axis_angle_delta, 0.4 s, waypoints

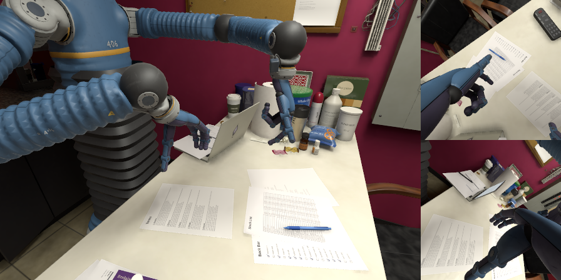R 587 -341 230, 0 2 -100, 26 97 1, 116, tips 15 -27 139, 23 111 142, 6 111 142, -11 112 137. L 760 -204 280, -60 -12 -79, -78 -12 61, 0, tips 74 -115 83, 23 -100 142, 5 -26 77, -8 -23 72. Camera 835 -777 539, -32 83 -47, 94 35 -1

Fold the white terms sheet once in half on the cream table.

right position: 2.3 5.7 -12.8; rotation: 0.02 -0.02 1.00 24.1
left position: -4.0 -3.5 -14.5; rotation: -0.11 0.96 0.24 12.4; index: 0.0 0.0 0.0; middle: 0.0 0.0 0.0; ring: 0.1 0.1 0.1
